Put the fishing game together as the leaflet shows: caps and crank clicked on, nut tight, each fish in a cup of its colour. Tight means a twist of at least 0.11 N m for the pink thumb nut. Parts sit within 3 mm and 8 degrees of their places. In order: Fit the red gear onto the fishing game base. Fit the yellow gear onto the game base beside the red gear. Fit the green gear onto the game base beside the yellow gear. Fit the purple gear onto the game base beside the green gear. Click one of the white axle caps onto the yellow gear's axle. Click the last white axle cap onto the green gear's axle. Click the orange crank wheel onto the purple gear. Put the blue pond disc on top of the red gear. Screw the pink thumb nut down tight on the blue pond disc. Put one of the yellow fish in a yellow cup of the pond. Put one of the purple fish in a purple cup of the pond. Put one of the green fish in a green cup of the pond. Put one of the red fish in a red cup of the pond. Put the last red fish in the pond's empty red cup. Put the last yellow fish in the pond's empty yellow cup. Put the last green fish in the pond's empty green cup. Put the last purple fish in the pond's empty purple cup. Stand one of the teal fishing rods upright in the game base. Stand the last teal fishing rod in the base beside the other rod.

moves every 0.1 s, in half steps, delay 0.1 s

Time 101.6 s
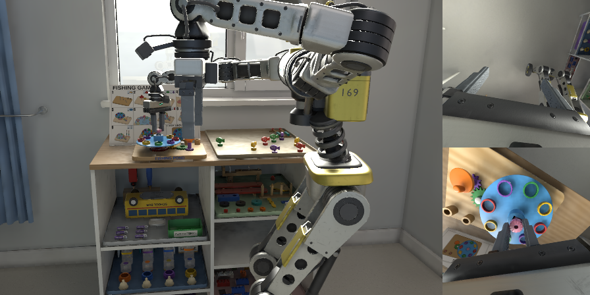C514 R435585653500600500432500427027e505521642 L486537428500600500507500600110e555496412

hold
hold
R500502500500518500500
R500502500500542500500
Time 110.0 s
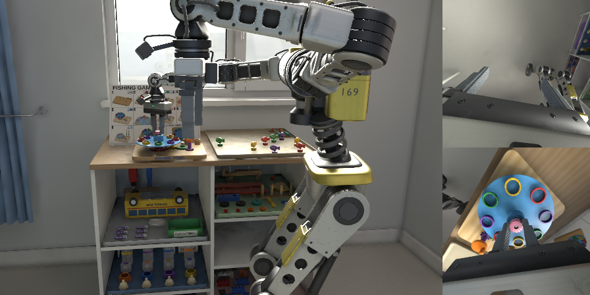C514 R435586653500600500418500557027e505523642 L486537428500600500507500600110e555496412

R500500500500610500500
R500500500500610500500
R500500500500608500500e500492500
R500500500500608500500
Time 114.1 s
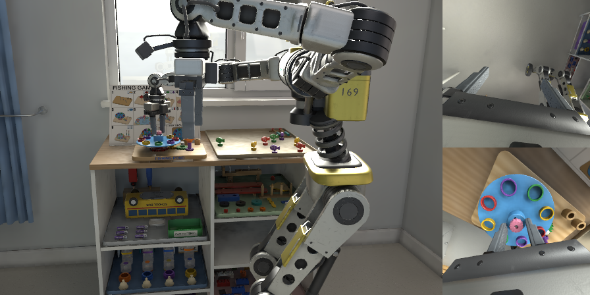C514 R435586653500600500549500587039e505523642 L486537428500600500507500600110e555496412

R499500502500390500500
R499500502500390500500
R500500500500392500500
R500500500500392500500
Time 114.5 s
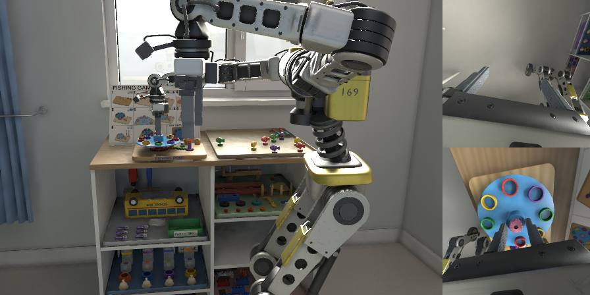C514 R435586653500600500479500598039e505523642 L486537428500600500507500600110e555496412

R500500500498392499500
R500500500498392499500
R500500500500392500500
R500500500500390500500
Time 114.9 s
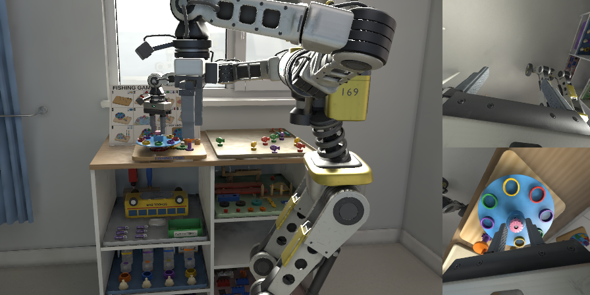C514 R435586653500600500410500543039e505523642 L486537428500600500507500600110e555496412

R500500500500392500500
R501500498500398500500
R500500500500410500500
R500500500500434500500
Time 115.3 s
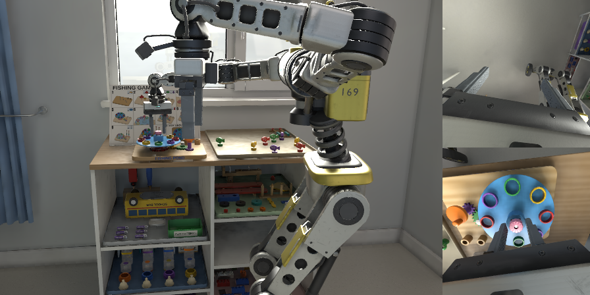C514 R435586653500600500407500464039e506523643 L486537428500600500507500600110e555496412

R498500499500458500500
R500500500500480500500
R500500500500494500494
hold
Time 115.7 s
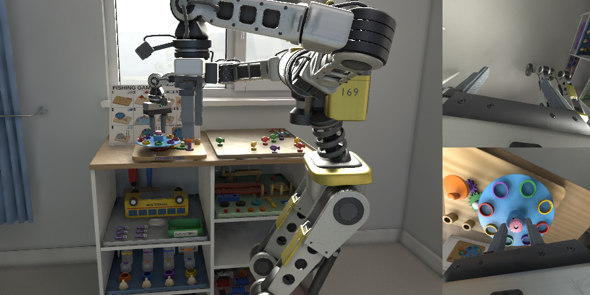C514 R435586653500600500425500434039e506523643 L486537428500600500507500600110e555496412

hold
R500500500500502500494
hold
R500500500500500500494
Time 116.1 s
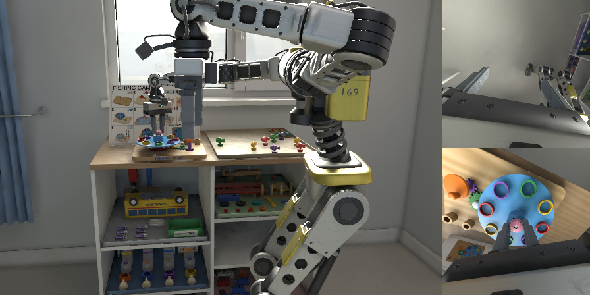C514 R435586653500600500425500434027e506523643 L486537428500600500507500600110e555496412

hold
R500500500500500500494
R500500500500504500500
R500500500500520500500
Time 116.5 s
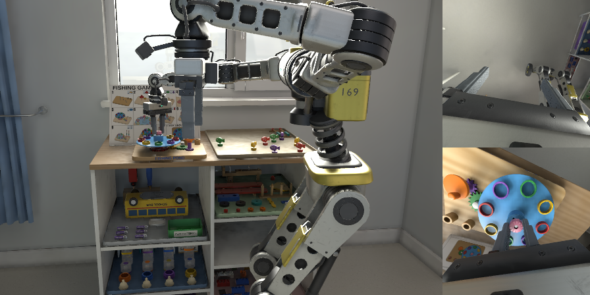C514 R435586653500600500425500434026e506523643 L486537428500600500507500600110e555496412

R500500500500540500500
R500500500500568500500
R500500500500594500500
R500500500500604500500
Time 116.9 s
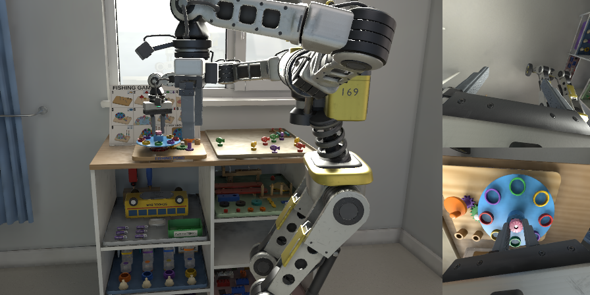C514 R435586653500600500405500469026e506523643 L486537428500600500507500600110e555496412

R500500500500608500500
R500500500499610502500
R500500500499608502500e498492503
R500500500500608500500
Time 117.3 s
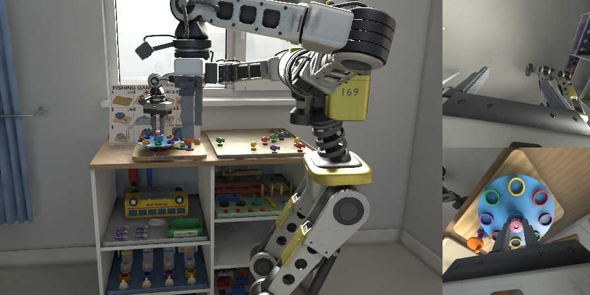C514 R435587653500600500412500548026e506523642 L486537428500600500507500600110e555496412

R500500500500608500500
R500500500500608500500
R500500500500610500500
R500500500503610499500
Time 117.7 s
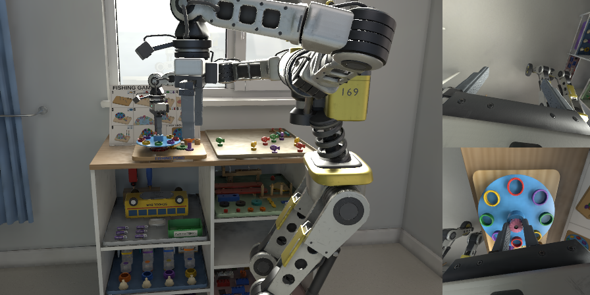C514 R435587653500600500475500597026e505522643 L486537428500600500507500600110e555496412

R500500500503608499500
R500500500500608500500
R500500500500610500500
R500500500500610500500
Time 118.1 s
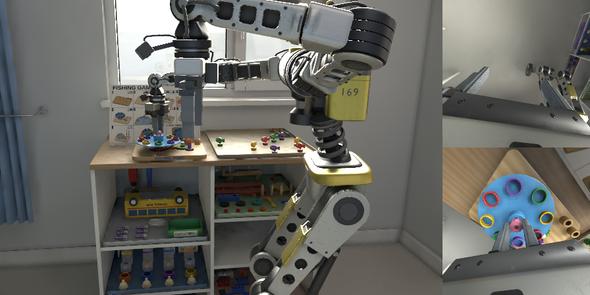C514 R435587653500600500554500584026e505522642 L486537428500600500507500600110e555496412

R500500500500608500500
R500500500500608500500
R500500500500610500500
R500500500500610500500
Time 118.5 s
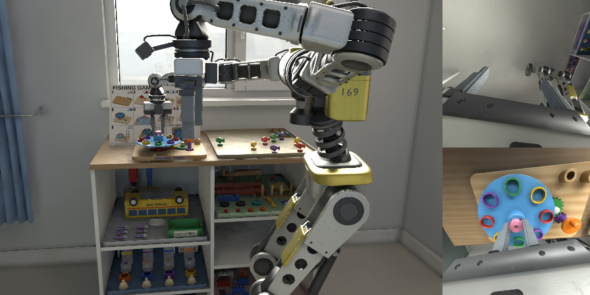C514 R435587653500600500599500517026e505522643 L486537428500600500507500600110e555496412

R500500500501608498500
R500500500501608498500
R500500500500608500500
R500500500500602500500
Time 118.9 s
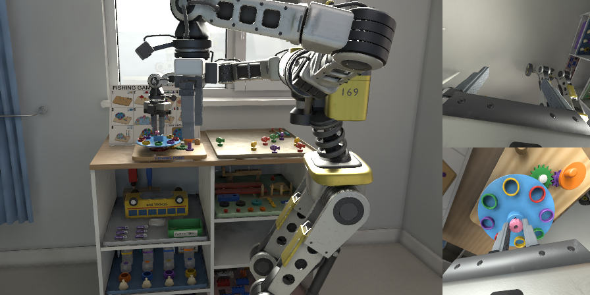C514 R435587653500600500579500439026e505522642 L486537428500600500507500600110e555496412

R500500500500590500500
R500500500500566500500
R500500500500542500500
R500500500500520500500
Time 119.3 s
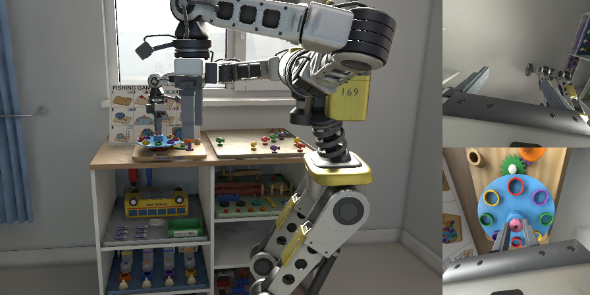C514 R435587653500600500532500405026e505523642 L486537428500600500507500600110e555496412

R500500500500506500500
hold
hold
R500500500500500500513
hold
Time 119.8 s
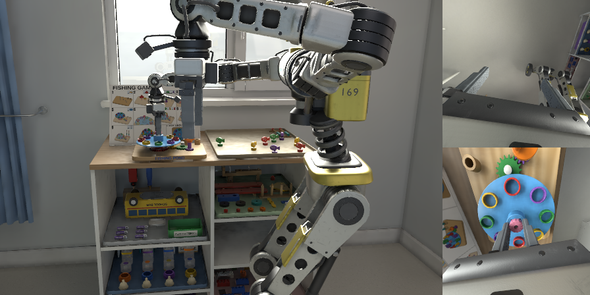C514 R435587653500600500527500404026e505523642 L486537428500600500507500600110e555496412

hold
hold
R500500500500490500500
R500500500500472500500
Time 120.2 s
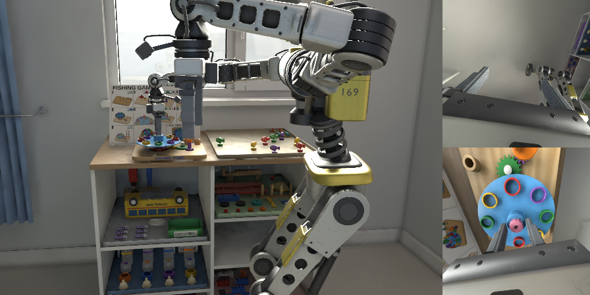C514 R435587653500600500527500404039e505523642 L486537428500600500507500600110e555496412

R500500500500444500500
R500500500500416500500
R500500500500400500500
R500500500500394500500
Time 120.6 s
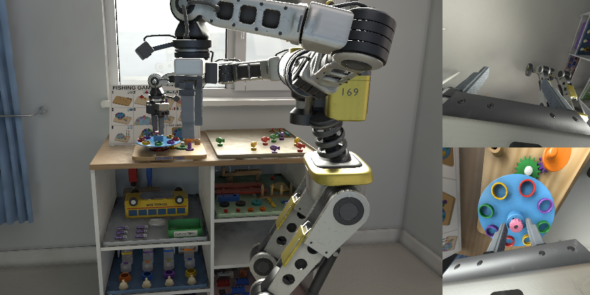C514 R435587653500600500570500428039e505523643 L486537428500600500507500600110e555496412

R500500500500392500500
R500500500500390500500
R500500500500390500500
R500500500500392500500
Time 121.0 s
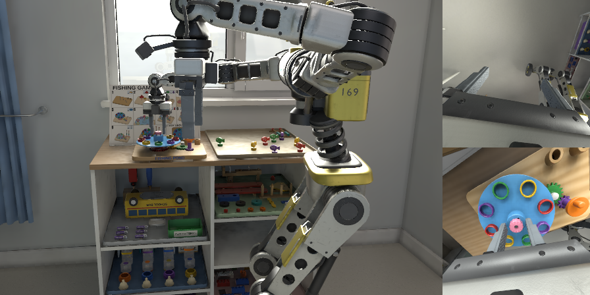C514 R435587653500600500600500503039e506523643 L486537428500600500507500600110e555496412

R500500500500392500500
R500500500500390500500
R500500500500390500500
R500500500500392500500
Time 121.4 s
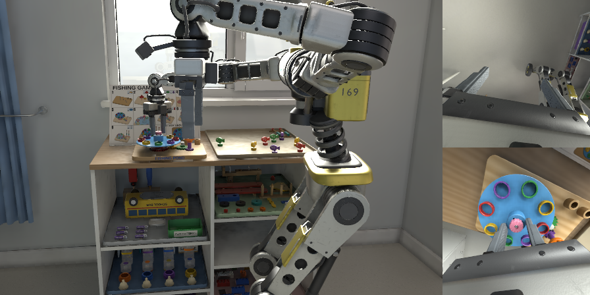C514 R435587653500600500566500575039e505523642 L486537428500600500507500600110e555496412

R500500500500392500500
R500500500500392500500
R500500500500392500500
R500500500500390500500
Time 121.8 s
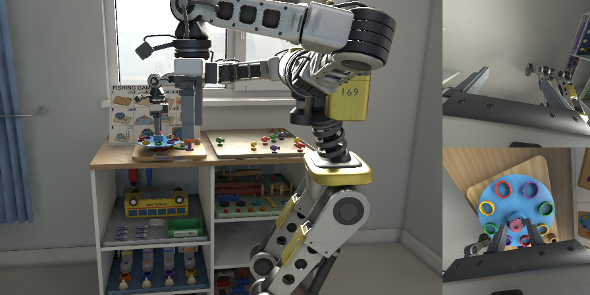C514 R435587653500600500490500599039e505523642 L486537428500600500507500600110e555496412

R500500500500390500500
R500500500500392500500
R500500500500392500500
R500500500500392500500
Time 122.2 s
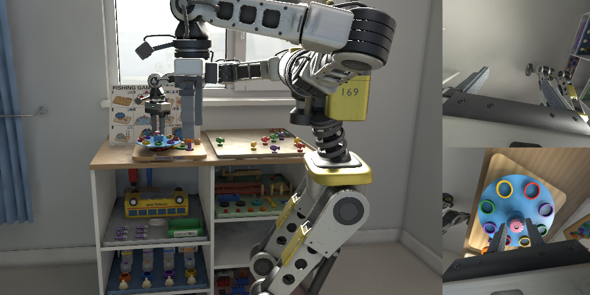C514 R435587653500600500420500560039e505523642 L486537428500600500507500600110e555496412

R500500500500392500500
R500500500498390499500
R500500500498394499500
R500500500500402500500
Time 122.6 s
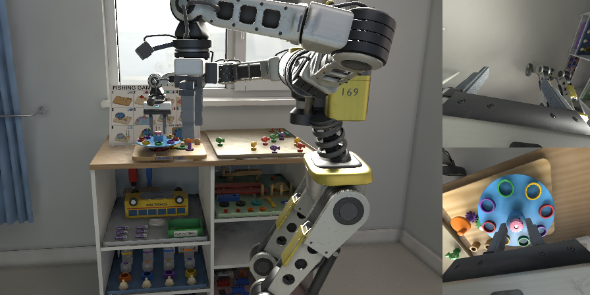C514 R435587653500600500402500482039e506523642 L486537428500600500507500600110e555496412

R500500500500420500500
R500500500500446500500
R498500499500472500500
R500500500500490500500
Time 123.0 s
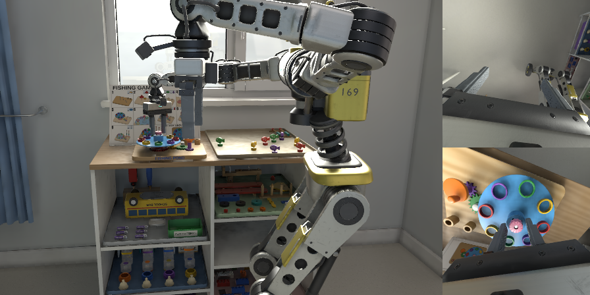C514 R435587653500600500424500435039e506523643 L486537428500600500507500600110e555496412

R500500500500498500494
hold
R500500500500500500494
hold
